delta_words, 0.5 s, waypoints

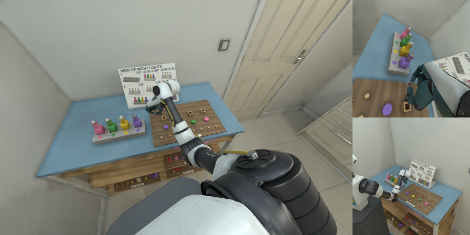R -132 541 495, 0 100 0, -98 0 21, 6, tips 18 32 107, 18 61 108, 6 44 64, -10 42 57, -22 41 52. Base. Head -32 49. Camera 680, 0 76 65, 100 0 0

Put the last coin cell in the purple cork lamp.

R left 116 up 26 near 2 cw 3 close 6t500503498i500497498m500500500r500499500l500500500 B500500500
